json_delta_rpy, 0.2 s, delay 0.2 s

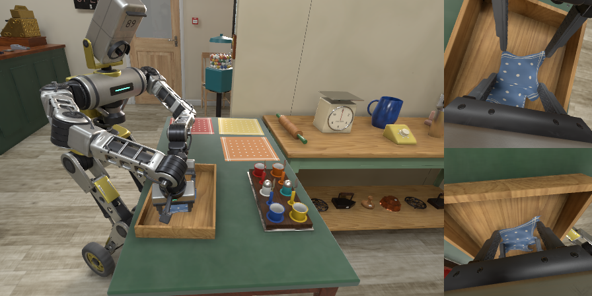R 544 -247 33, -24 32 -92, -80 -60 0, 76. L 507 -183 22, 23 -38 -90, -85 -53 0, 86. Base. Camera 907 -696 543, -38 80 -46, 89 45 4

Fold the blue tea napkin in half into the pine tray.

{"right": {"position": {"x": -1.9, "y": 2.6, "z": -0.4}, "rotation": {"roll": -0.4, "pitch": -0.4, "yaw": 2.9}, "grip": 0.63}, "left": {"grip": 0.79}}
